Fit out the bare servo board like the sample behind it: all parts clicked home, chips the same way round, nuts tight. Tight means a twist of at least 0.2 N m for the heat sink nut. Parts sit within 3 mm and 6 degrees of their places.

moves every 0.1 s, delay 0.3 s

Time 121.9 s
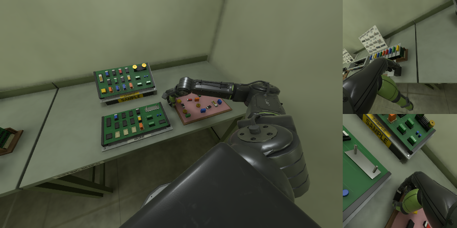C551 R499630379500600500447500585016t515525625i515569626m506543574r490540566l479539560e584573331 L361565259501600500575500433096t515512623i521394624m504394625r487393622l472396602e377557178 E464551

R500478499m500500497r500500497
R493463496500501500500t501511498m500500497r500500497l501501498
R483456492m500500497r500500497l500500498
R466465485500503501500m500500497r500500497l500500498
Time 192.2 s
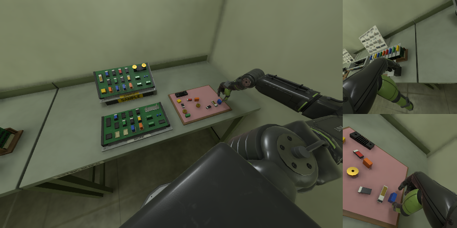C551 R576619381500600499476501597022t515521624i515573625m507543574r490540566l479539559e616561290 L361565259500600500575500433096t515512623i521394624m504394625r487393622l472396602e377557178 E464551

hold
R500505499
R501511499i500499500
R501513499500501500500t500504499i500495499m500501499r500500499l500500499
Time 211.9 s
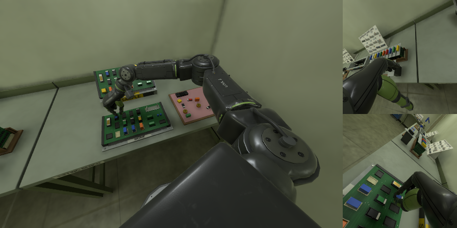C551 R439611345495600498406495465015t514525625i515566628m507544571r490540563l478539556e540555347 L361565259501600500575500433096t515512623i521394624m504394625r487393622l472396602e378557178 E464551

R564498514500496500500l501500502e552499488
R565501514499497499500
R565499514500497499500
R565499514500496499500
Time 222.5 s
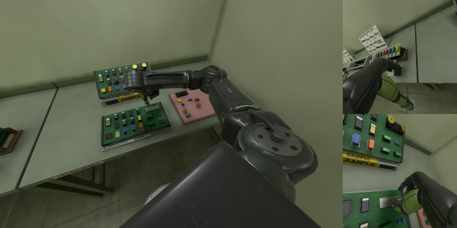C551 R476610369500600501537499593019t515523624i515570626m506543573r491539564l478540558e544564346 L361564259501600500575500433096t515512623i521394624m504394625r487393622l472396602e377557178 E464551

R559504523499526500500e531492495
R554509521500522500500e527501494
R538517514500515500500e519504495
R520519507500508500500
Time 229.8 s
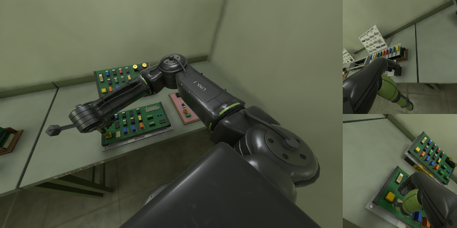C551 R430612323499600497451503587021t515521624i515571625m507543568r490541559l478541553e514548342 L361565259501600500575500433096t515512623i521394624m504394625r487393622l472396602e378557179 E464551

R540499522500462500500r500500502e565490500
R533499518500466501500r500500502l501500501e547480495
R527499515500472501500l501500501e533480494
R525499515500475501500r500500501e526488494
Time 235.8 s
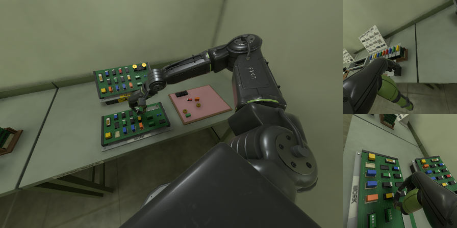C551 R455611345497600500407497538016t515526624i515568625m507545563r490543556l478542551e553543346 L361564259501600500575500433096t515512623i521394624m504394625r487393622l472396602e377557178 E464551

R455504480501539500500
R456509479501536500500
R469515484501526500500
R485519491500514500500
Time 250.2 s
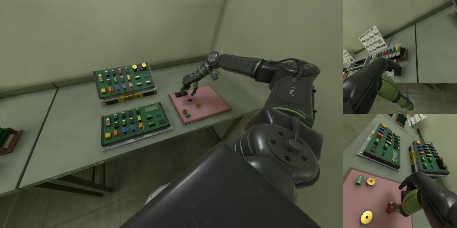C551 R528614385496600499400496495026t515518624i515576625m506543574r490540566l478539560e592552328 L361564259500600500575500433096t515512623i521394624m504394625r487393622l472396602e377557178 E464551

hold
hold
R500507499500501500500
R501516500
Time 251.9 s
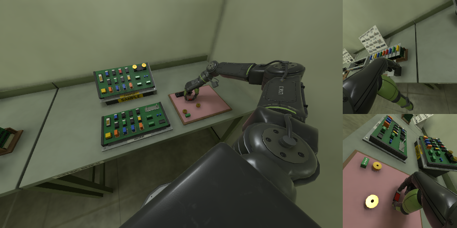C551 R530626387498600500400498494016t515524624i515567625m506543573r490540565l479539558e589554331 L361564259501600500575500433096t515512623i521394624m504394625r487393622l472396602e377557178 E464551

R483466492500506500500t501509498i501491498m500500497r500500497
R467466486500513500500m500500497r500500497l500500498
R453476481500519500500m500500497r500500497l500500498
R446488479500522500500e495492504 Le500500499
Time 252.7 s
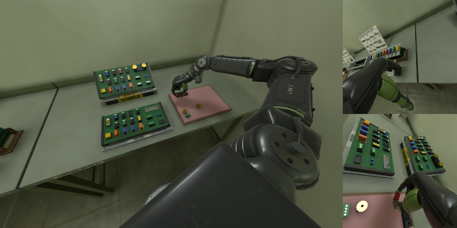C551 R505611378498600501404498528015t515526624i515568625m506543567r490540558l479540553e590549330 L361565259501600500575500433096t515512623i521394624m504394625r487393622l472396602e377557178 E464551

R459499483500521500500m500501498r499501499l500501499e473502517
R455499483500523500500e465512520
R448499481500526501500e450513523
R443499479501527501500m500501500r500502499
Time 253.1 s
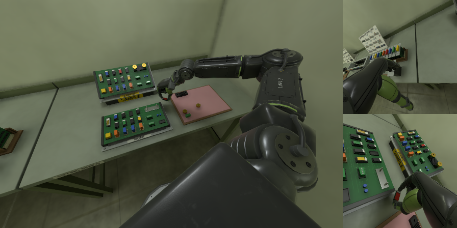C551 R486611370498600501417498555015t515526624i515568625m506544563r490541557l479541552e579547337 L361565259501600500575500433096t515512623i521394624m504394625r487393622l472396602e377557178 E464551

R441499478501526501500
R442502478501524501500
R445506479500522500500e421506502
R457513483500516500500e436507496
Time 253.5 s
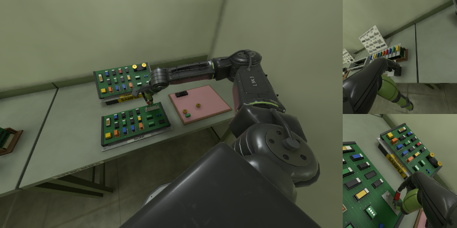C551 R458611360497600502447497585016t515526624i515568625m506545563r490543556l478541551e553551346 L361565259501600500575500433096t515512623i521394624m504394625r487393622l472396602e377557178 E464551

R476519490501509500500e462509495
R492517496501504501500
R500508499
hold
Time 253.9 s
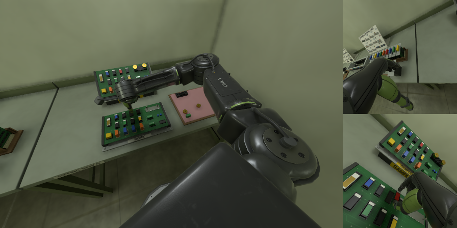C551 R443617355498600503465496594016t515526624i515568625m506545563r490543556l478541551e528555346 L361565259501600500575500433096t515512623i521394624m504394625r487393622l472396602e378557178 E464551

R501499499500500500500
hold
hold
R502500500
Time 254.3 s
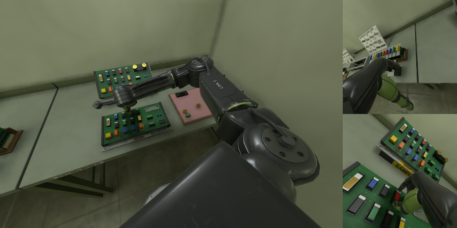C551 R442619354497600504466496594016t515526624i515568625m506545563r490543556l478541551e526556345 L361565259501600500575500433096t515512623i521394624m504394625r487393622l472396602e377557178 E464551

R503501500502500501500
R503503499
R502505499
R501505500
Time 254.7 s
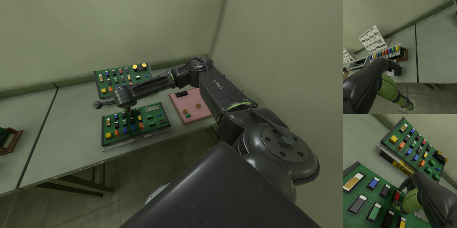C551 R442619355497600505466495594016t515526624i515568625m506545563r490543556l478541551e526556345 L361565259501600500575500433096t515512623i521394624m504394625r487393622l472396602e378557178 E464551

R501505500
R501505500
R501507500
hold
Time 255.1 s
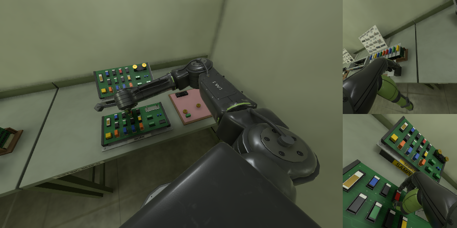C551 R442621355497600506467494594016t515526624i515568625m506545563r490543556l478541551e526557345 L361565259501600500575500433096t515512623i521394624m504394625r487393622l472396602e377557178 E464551

Rt501507499
R501502500t501506499i501492498m500500501r500500501
R501497499
R501497499
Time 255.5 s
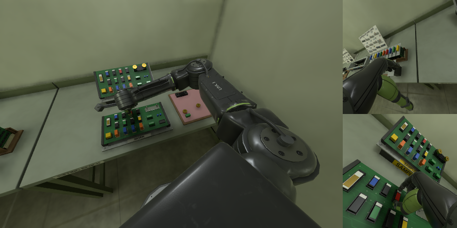C551 R442621355496600505467494594016t515526624i515568625m506545563r490543556l478541551e526558346 L361565259501600500575500433096t515512623i521394624m504394625r487393622l472396602e377557179 E464551

Rt501508498i502491498r500499501l500500501
hold
Rt501509498i502490498m500500499r500500499
Rt501506499i501492499l500500499
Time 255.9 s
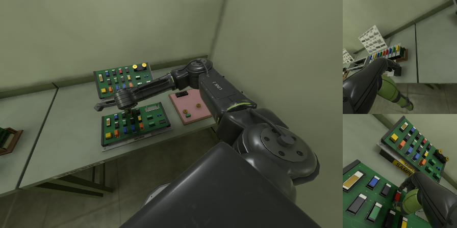C551 R442621354497600505467494594016t515525624i515568625m506545564r490543557l478541552e526557345 L361565259501600500575500433096t515512623i521394624m504394625r487393622l472396602e378557178 E464551

Rt500502500i500497500m500500499r500500499
Rt500499500i500501500m500500501r500500501l501500500
Rt500497500i500503500l500500501
R501496500t500497500
R502493500
R502491500t500505500i500494500m500498510r500498509l501498508
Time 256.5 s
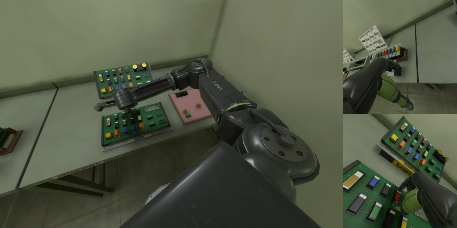C551 R442621354497600505466494594018t515525624i515570626m506545563r490543557l478541551e526557345 L361565259501600500575500433096t515512623i521394624m504394625r487393622l472396602e378557178 E464551

R502492500
R501495500t500505500i500493500
R501498500t500504500i500494500
R501500500t500504500
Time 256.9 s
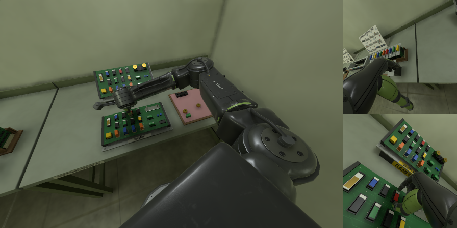C551 R442618354497600505466494594016t515525624i515568626m507543570r490541562l478539556e527556345 L361565259501600500575500433096t515512623i521394624m504394625r487393622l472396602e378557178 E464551

R501501500t500504500
R501502500t500501500i500497499
R502504500t500502500i500499499
R502506500
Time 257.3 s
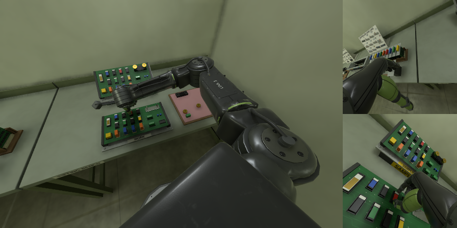C551 R442618354497600505466494594006t515531624i515561626m507543574r490541566l478539560e527556345 L361565259501600500575500433096t515512623i521394624m504394625r487393622l472396602e378557178 E464551

R501506500i500501500
R501506500
R501507500t501505499i501496499m500500499r500500499l500500499
Rt501509498i501493498m500500497r500500497l501500497
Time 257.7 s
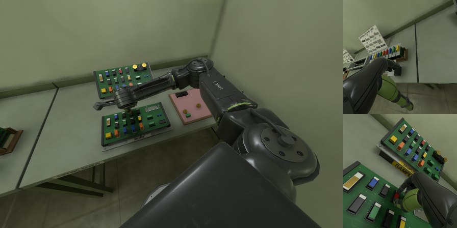C551 R442619355497600506466494594005t515532624i516560625m506543574r490541566l478539560e526557345 L361565259501600500575500433096t515512623i521394624m504394625r487393622l472396602e377557178 E464551

hold
Rm500500497r500500497l501501497
R502505502t502505499i500500501m500500497r500500497l501500497
R502500502t502498501i499508503m500500502r500500502l500500502
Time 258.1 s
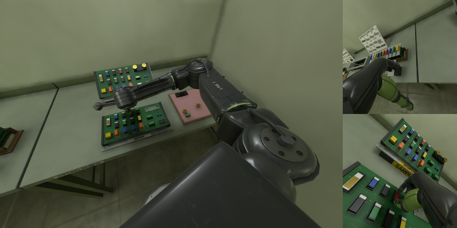C551 R442619355496600505466494594001t514533624i516555624m507543572r490541564l479539558e526558346 L361565259501600500575500433096t515512623i521394624m504394625r487393622l472396602e377557179 E464551

R502495502t502497501i499508502m500499503r500499503l500499504e499494500
R501495502i498508502r500500504
R501496500i499503500m500500502
hold
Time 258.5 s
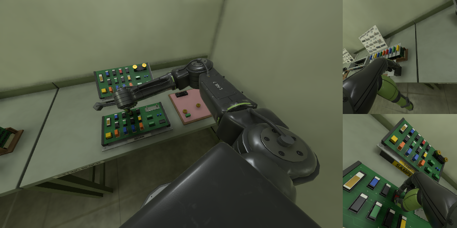C551 R442619354497600505466494594001t515534624i516557625m507543571r490540563l479539557e526557346 L361565259501600500575500433096t515512623i521394624m504394625r487393622l472396602e377557178 E464551

Rt499500500m500501501
Ri500499500
hold
hold
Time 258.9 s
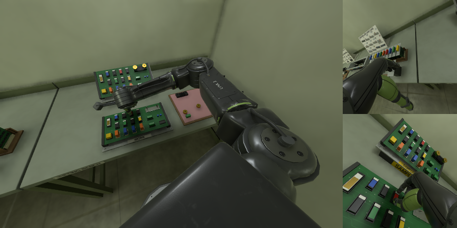C551 R442619354497600505466494594005t515532625i515561625m507543574r490540566l479539560e526557345 L361565259501600500575500433096t515512623i521394624m504394625r487393622l472396602e378557177 E464551

R501500501
R501502500
R501505500
R501507500
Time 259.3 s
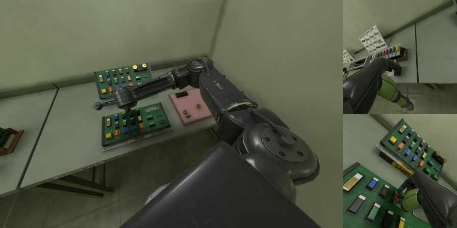C551 R442619355497600505466494594005t515532625i516560625m507543574r490540566l479539560e527557345 L361565259501600500575500433096t515512623i521394624m504394625r487393622l472396602e378557177 E464551

R502509500i500501500
R502511500t501501500
Rt501501500
hold
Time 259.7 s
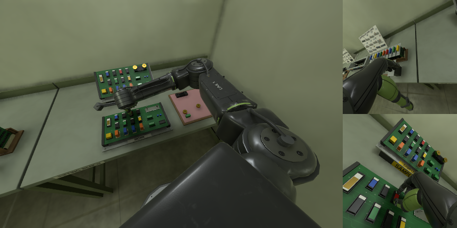C551 R442620355496600506467493594005t514532624i516560625m507543574r490540566l479539560e526558346 L361565259500600500575500433096t515512623i521394624m504394625r487393622l472396602e377557178 E464551

Rt501502500
Ri500501501
R502506500
R502499500t502502500
R504490500500499500500
R507480500500497500500
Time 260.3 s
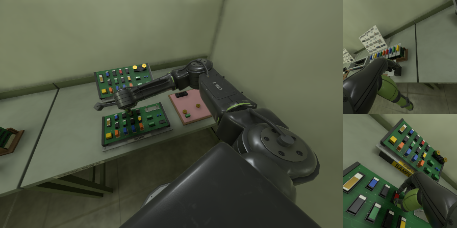C551 R442620355496600506467493594005t515533624i516561626m507544574r490540566l479539560e526558346 L361565259501600500575500433096t515512623i521394624m504394625r487393622l472396602e377557178 E464551

R523477500500490500500t500488500i500512500e531484505
R544483499499480500500t499487500e560484505
R558491499498472499500i499509499
R562496499499467499500
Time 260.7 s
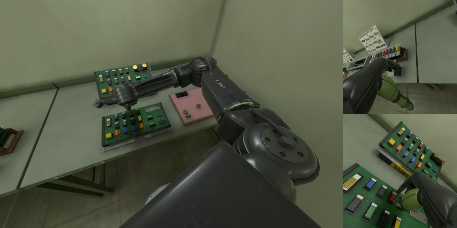C551 R447614355496600505460494591007t516531625i516564626m507544574r490540566l479539560e534554346 L361566259501600500575500433096t515512623i521394624m504394625r487393622l472396602e378557177 E464551

R558498499499467499500t500498500
R550499499499469499500i500501500e563492478 Le500500500
R544500499499470499500
R541499500499472499500
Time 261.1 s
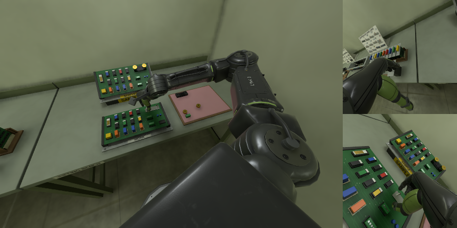C551 R474611354497600502420496560023t515521625i515573625m507544574r490540566l479539560e567550342 L361565259501600500575500433096t515512623i521394624m504394625r487393622l472396602e377557177 E464551

R541499500499473499500
R541499500499474499500
R542500500499473499500
R545500500500472499500
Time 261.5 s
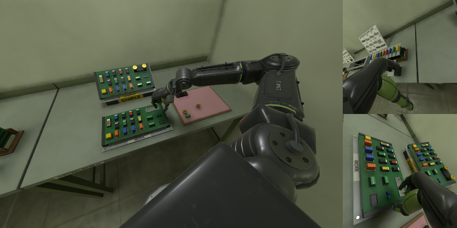C551 R490612354498600500404498527023t515520625i515573625m507544574r490540566l479539560e587550332 L361566259501600500575500433096t515512623i521394624m504394625r487393622l472396602e377558178 E464551

R548501499500472499500
R553505498500472499500
R549511499500475499500
R532517499499484499500
